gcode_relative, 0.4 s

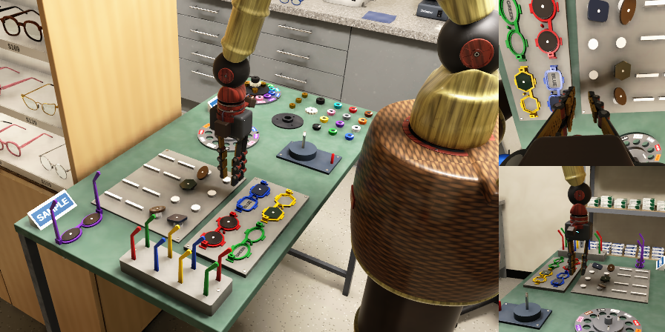R 495 -92 52, -1 0 -100, 90 -43 0, 28. Base. Camera 378 920 754, 6 -83 -55, -100 -9 3

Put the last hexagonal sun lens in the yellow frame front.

G91 G1 X76.7 Y1.4 Z-1.1 A0.0 B0.0 C0.0 S47.8
